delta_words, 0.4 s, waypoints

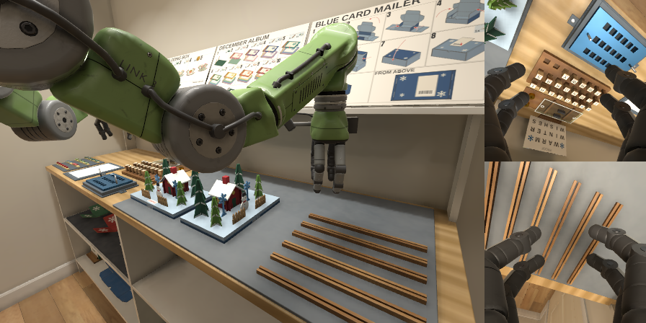R 171 180 455, 0 100 2, 22 -2 97, 50, tips 18 -33 147, 18 33 147, -18 33 147, -18 -33 146. L -481 113 860, 0 98 21, -99 -2 11, 85, tips 18 50 147, 18 -51 146, -18 -51 146, -18 51 146. Base. Camera 348, -1 27 96, 100 5 0

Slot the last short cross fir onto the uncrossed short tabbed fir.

R right 19 up 1 near 39 tipnear 1 ccw 5 open 1t500500500i500500500m500500500r500500500 L right 0 close 1t500499500i500500500m500500500r500500500 B500500500
